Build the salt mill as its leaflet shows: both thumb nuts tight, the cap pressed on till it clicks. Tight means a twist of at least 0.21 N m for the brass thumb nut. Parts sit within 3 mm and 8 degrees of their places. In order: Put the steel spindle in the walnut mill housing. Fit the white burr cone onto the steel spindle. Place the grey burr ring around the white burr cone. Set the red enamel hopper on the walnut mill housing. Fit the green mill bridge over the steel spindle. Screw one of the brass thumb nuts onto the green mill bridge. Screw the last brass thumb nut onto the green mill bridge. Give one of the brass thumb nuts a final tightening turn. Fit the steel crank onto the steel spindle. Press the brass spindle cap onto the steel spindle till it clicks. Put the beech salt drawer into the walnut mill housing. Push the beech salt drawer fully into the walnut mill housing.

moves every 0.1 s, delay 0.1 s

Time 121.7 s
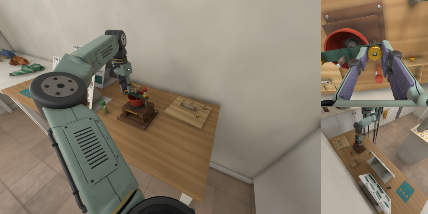C540 R455591397501600501420500560026e445543308

R500500500500522501500
R500500500500541501500
R500499500500550501500
R500499500500552501500
R500499500500553501500
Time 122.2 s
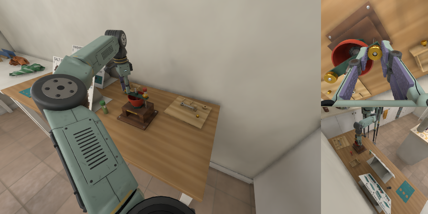C540 R455591397500600501469499595025e445545308

R500499500501552500500
R500499501501552500500
R501499501501552501500
R501499501501552501500
R501499501501552500500
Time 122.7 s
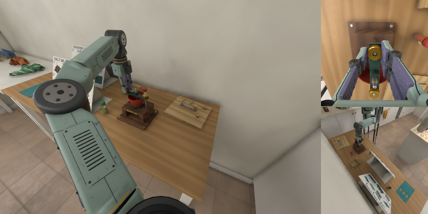C540 R454591397500600501561499580025e443548309

R501499501501553500500
R501499501501552500500
R501499501501553500500
R502499501501553500500
R502499500501553501500
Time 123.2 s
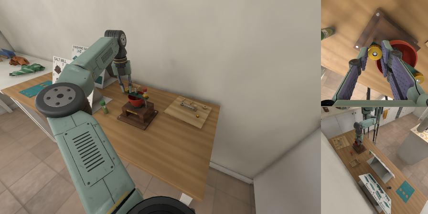C540 R454591397501600501600499494025e443551310

R502499500501553501500
R502499500500553501500
R502499500500552501500
R502499500500553500500
R502499500501552500500
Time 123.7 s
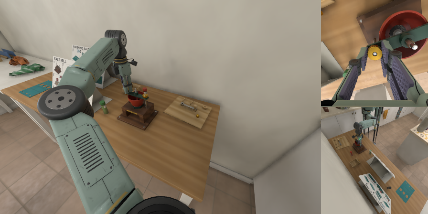C540 R454591397500600501550500413025e442553311

R502499499501552500500
R502498499501553500500
R502498499500553501500
R502498499501552501500
R501498499501553500500
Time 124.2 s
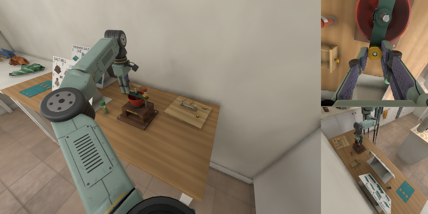C540 R454591398500600501456501410025e442555311

R501498499500552500500
R501498499500552500500
R501498499500550500500
R501498499500532500500
hold
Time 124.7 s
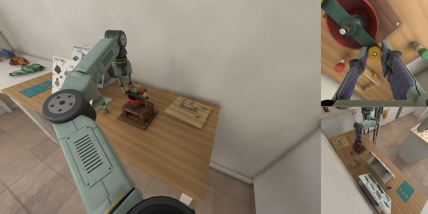C540 R454591397501600501402501480025e442557311

hold
hold
R500498499500500500514
R500498499500500500511
hold
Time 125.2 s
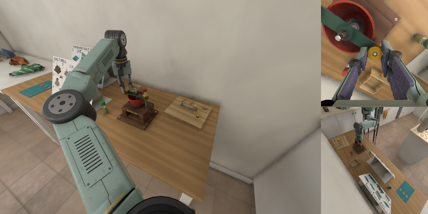C540 R455591397501600501401501484029e442556311

hold
R500501501500488500500
R500500500500467500500
R500500500500453500500
R500500500500448499500
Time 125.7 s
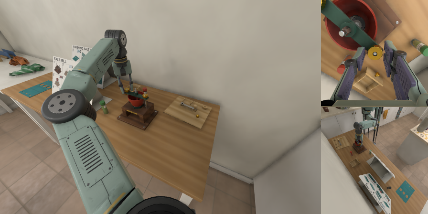C540 R455590397501600501411501454036e442556311

R500501500500449499500
R500500500499447499500
R500500500499447499500
R500500500500447500500
R500500500500449500500
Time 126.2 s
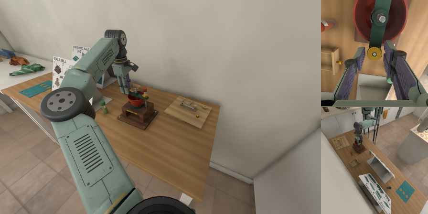C540 R454591397501600501489501401036e442554311

R500499500500448499500
R500500500500447499500
R500500500500448499500
R500500500500448499500
R500500500499447500500
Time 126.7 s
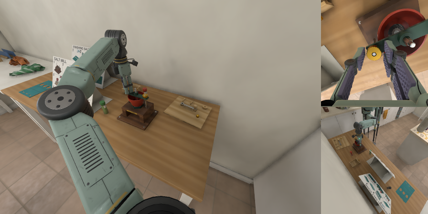C540 R455590398501600501576500435036e442552310

R500500500499448500500
R500500500500448499500
R500500499500447499500
R500500500500447499500
R500499500500447500500
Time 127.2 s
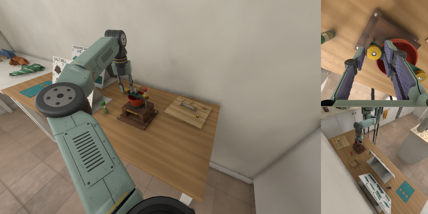C540 R455591397501600501596499526036e443550309

R499500500499448500500
R500500500500448499500
R500500500500448499500
R500500500500447499500
R500500500500447499500
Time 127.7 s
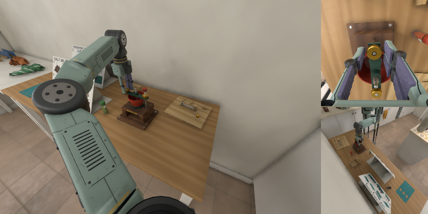C540 R455590397501600501531499595036e444547309

R500500500499449500500
R500499500499447499500
R500499500500447499500
R500500500500447500500
R500500500500459500500
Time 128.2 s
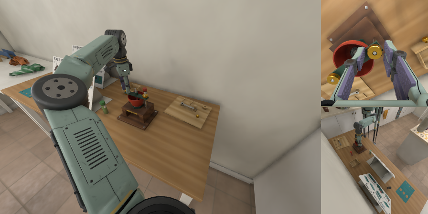C540 R454590397501600501439499579036e445543308

R501500500500481500500
hold
hold
R500500500500500499464
hold
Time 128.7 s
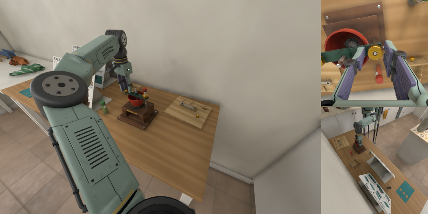C540 R455590397500600501420500560036e446542308

R499500500500500500500
R500500500
hold
hold
hold
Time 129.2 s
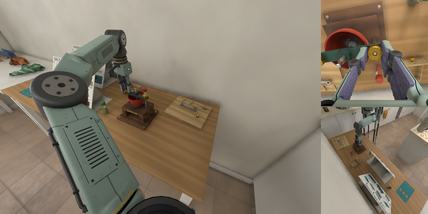C540 R455590397501600501420500560026e446543308

hold
R500500500500512500500
R500500500500532500500
R500500500500547501500
R500500500500552501500
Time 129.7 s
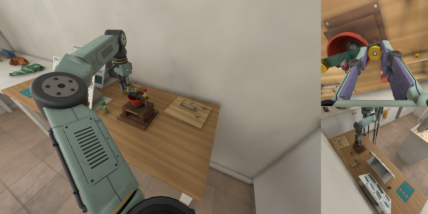C540 R455590397501600501443500582026e445544308

R500500500501551501500
R500500500501553500500
R500500501501553500500
R501500501501553500500
R501500501501552501500
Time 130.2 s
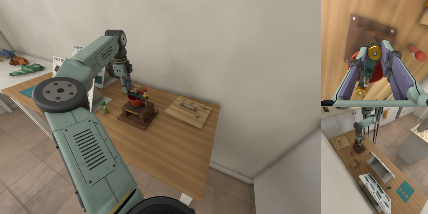C540 R454590397501600500536499593026e444548309

R501500501501552501500
R501500501501552500500
R501500501501552500500
R501500501501552500500
R501500501500553500500
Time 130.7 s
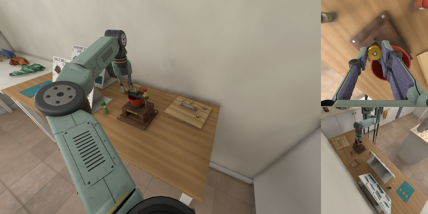C540 R454590397500600501597500523026e443550310

R502500500500552500500
R502500500501552500500
R502500500501554500500
R502499500500552501500
R502499500500553501500
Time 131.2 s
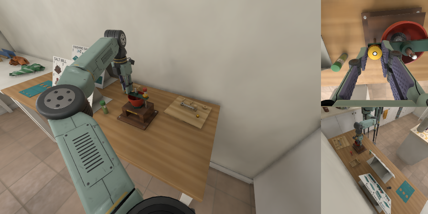C540 R454591397501600501573500432026e443553310

R502499500501552500500
R502499499501552500500
R502499499501552501500
R502499499500553501500
R501499499500552500500
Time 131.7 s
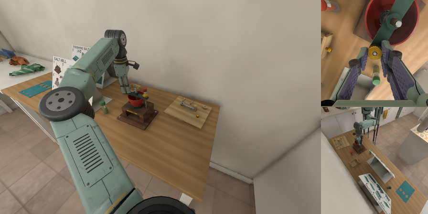C540 R454591398500600501484501401026e442554311

R501499499500553500500
R501499499500553500500
R501499499500552501500
R501499499500552501500
R501499499500542500500
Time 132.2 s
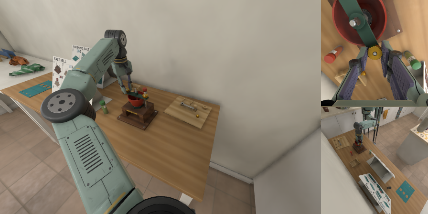C540 R454591398500600501409501458026e442556311

R500499499500520500500
hold
hold
R500499500500500500514
R500499500500500500511
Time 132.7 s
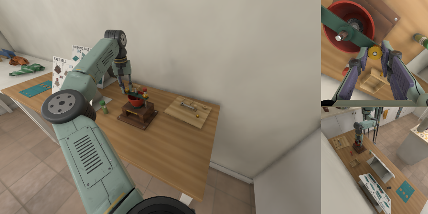C540 R454591397501600501401501485026e442556311

hold
hold
R500500500500496500500
R500500500500478500500
R500500500500459500500
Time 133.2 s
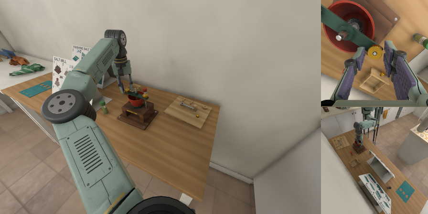C540 R454590398501600501402501478037e442556311

R500500500499450499500
R500500500499447499500
R500501500500447499500
R500500500500447500500
R500500500500447500500
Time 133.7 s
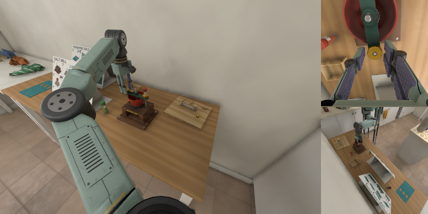C540 R454591397501600501460501409037e442554311

R501500500500448499500
R500500499500447499500
R500500500500447499500
R500500500500448499500
R500500500499447499500
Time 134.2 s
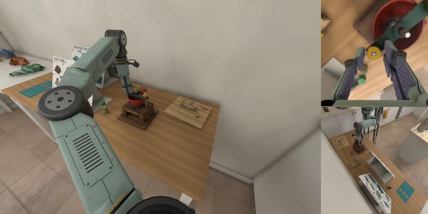C540 R455591398501600501553501415037e442553310

R500499500499448499500
R500500500500448500500
R500500500500448500500
R500500500500447499500
R499500500500448499500
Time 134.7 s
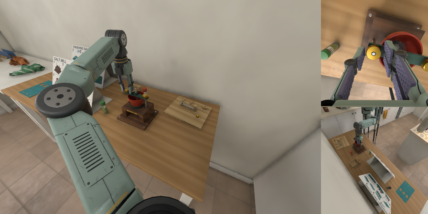C540 R455590397501600501600500497037e443550310

R500500500500447499500
R500500500499448500500
R500500500499448500500
R500500500500448499500
R500500500500448499500
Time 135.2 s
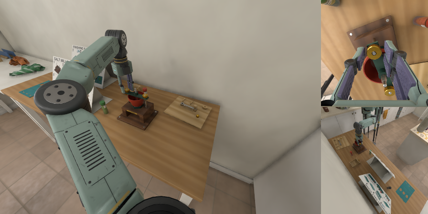C540 R455591397500600501558499582037e444547309

R500499500500448499500
R500500500500448500500
R500500500500448499500
R500500500500448499500e501498500
R500500500499448499500
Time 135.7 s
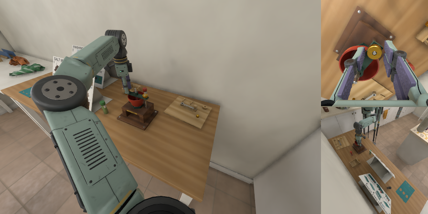C540 R455590398501600502464499593037e445545308

R500500500499452499500
R500500500500470500500
R500500500500489500500
R500500500500498500500
R500500500500500500464
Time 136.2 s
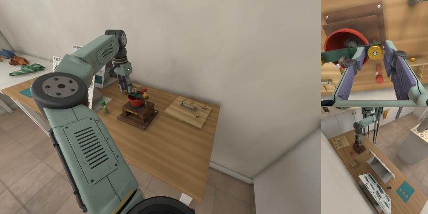C540 R454590398501600501420500560037e445543308

hold
hold
hold
hold
hold
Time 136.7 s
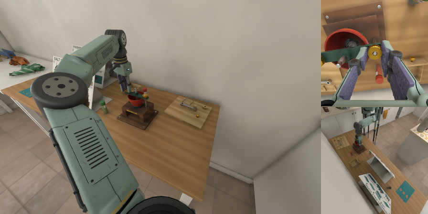C540 R455590397501600501420500560026e445543308

R500500500500503500500
R500500500500521500500
R500500500500539500500
R500500500500548501500
R500500500501549501500
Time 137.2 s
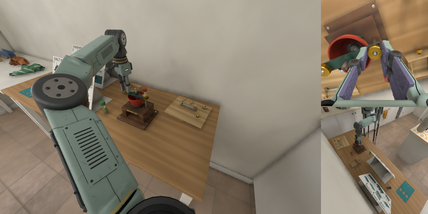C540 R455590397501600501449500586026e445545308

R500500500501550500500
R500500501501550500500
R500500501501550501500
R501500501501550501500
R501500501501550500500
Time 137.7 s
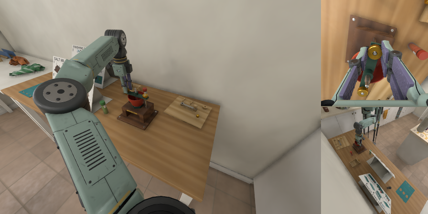C540 R454590397500600501539499592026e444548309

R501500501501550500500
R501499501501549500500
R501499501501550500500
R501499501501550500500
R501499501501550500500
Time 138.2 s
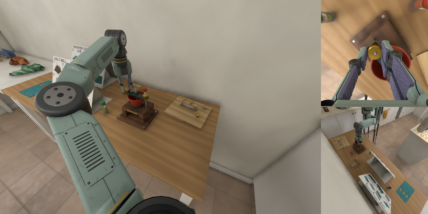C540 R454590397500600501597499524026e443551310

R502499500501550500500
R502499500501550501500
R502499500500549501500
R502499500500550501500
R502499500500550500500
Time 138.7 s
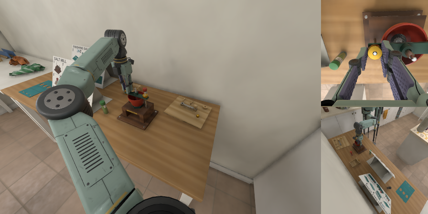C540 R454590397500600501578500437026e443553310

R502499500500547500500
R502499500500530500500
hold
hold
hold
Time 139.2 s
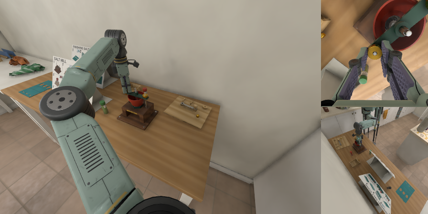C540 R454590398500600501534500406026e443554311

R502499499500500500515
R502499499501500500511
hold
hold
hold
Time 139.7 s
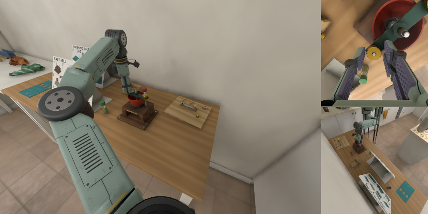C540 R455590397500600502534501406037e442554310

hold
R500500500499488500500
R500500500499467499500
R500500500500452499500
R499500500500447500500
R500500500500446500500
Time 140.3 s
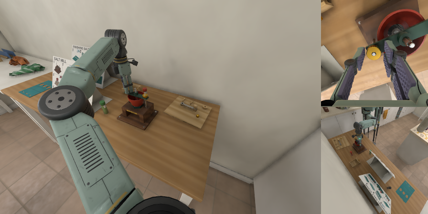C540 R455590397501600501576500435037e442552310

R500500500500447499500
R500500500500447499500
R500500500500446499500
R500500500500447499500
R499500500499448499500
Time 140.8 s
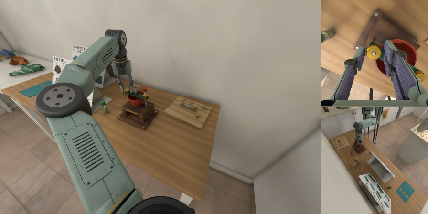C540 R455590397501600501596499529037e443550309

R500499500499448499500
R500500500500447500500
R501500500500446500500
R500500500500447499500
R500500500500448499500
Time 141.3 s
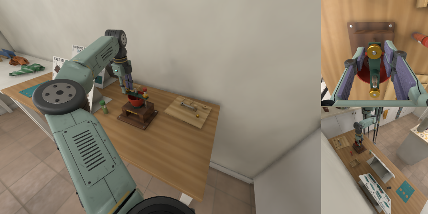C540 R455590398500600501528499596037e444547309

R500500500499447499500
R500500500499459499500
R500500500500480500500
hold
hold
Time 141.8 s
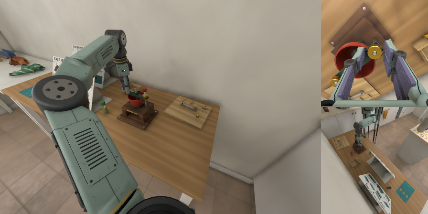C540 R455590397501600501462499593037e445545308

R500500500500500500464
hold
hold
hold
hold
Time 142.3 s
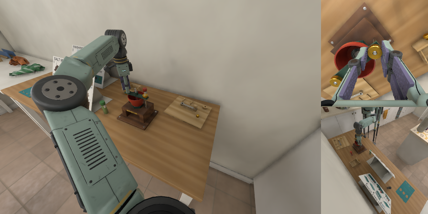C540 R455590397501600501462499593026e445545308

hold
hold
hold
R500500500500509500500
R500500500500525500500
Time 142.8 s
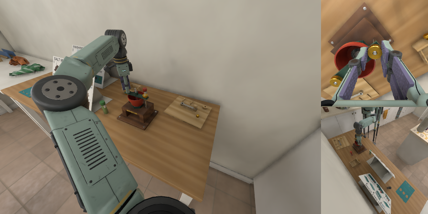C540 R455590397501600501467499594026e445545308

R500500500500535500500
R500500500500536501500
R500500501501534501500
R500500501501534500500
R500500501500534500500
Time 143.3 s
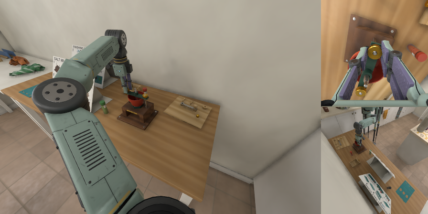C540 R454590397501600501530499595026e444547309

R501500501500533500500
R502500500501534500500
R502500500501534500500
R502500499500535500500
R502500499500535500500
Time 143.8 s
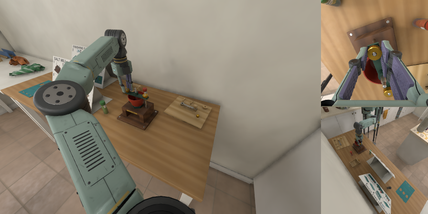C540 R454590398500600501579499561026e443549309

R502500499500535500500
R502500499500535500500
R501500500500527500500
R502500501500513500500
R502500500
